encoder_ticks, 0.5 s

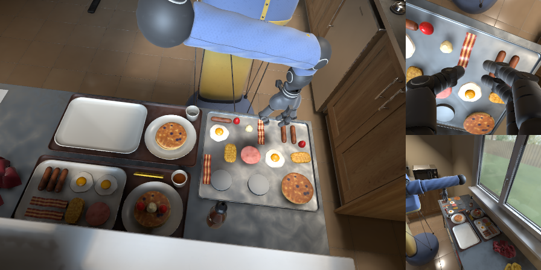R joints 94 9 -109 115 -71 -3 95, 546 111 106, -2 1 -100, -17 99 1, 32, tips 0 -28 177, 15 26 178, -15 26 178. Torso joints 750. Base. Camera 1116 -227 938, -51 6 -86, -1 100 7
3120,2146,806,3360,1240,2009,3134,32,0,-28,177,15,26,178,-15,26,178,750,0,0,2048

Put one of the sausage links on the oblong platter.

3134,2026,798,3232,1265,2051,3293,31,0,-28,176,15,27,178,-15,27,178,741,0,0,2048
